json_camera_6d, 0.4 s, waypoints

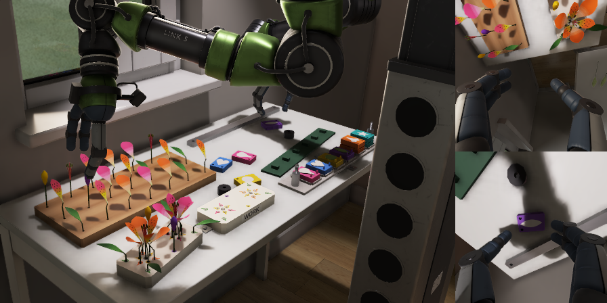R 140 -133 1574, -4 90 43, -93 12 -34, 64, tips 0 -41 145, 12 40 147, -12 40 147. L -244 7 871, -31 84 45, 45 55 -70, 64, tips 0 41 146, 12 -40 147, -12 -40 147. Base. Camera 608, 4 -90 -43
{"right": {"position": [0.140, -0.133, 1.574], "rotation": [0.361, 0.410, -0.838, -0.932, 0.120, -0.343], "gripper": 0.064, "thumb": [0.000, -0.041, 0.145], "index": [0.012, 0.040, 0.147], "middle": [-0.012, 0.040, 0.147]}, "left": {"position": [-0.244, 0.007, 0.871], "rotation": [0.837, 0.008, 0.547, 0.454, 0.548, -0.702], "gripper": 0.064, "thumb": [0.000, 0.041, 0.146], "index": [0.012, -0.040, 0.147], "middle": [-0.012, -0.040, 0.147]}, "base": [0.000, 0.000, 0.000]}

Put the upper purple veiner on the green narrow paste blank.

{"right": {"position": [0.139, -0.093, 1.593], "rotation": [0.361, 0.410, -0.838, -0.932, 0.120, -0.343], "gripper": 0.064, "thumb": [0.000, -0.040, 0.145], "index": [0.012, 0.039, 0.147], "middle": [-0.012, 0.039, 0.147]}, "left": {"position": [-0.244, 0.007, 0.871], "rotation": [0.837, 0.009, 0.548, 0.454, 0.548, -0.702], "gripper": 0.064, "thumb": [0.000, 0.041, 0.146], "index": [0.012, -0.039, 0.147], "middle": [-0.012, -0.040, 0.147]}, "base": [0.000, 0.000, 0.000]}
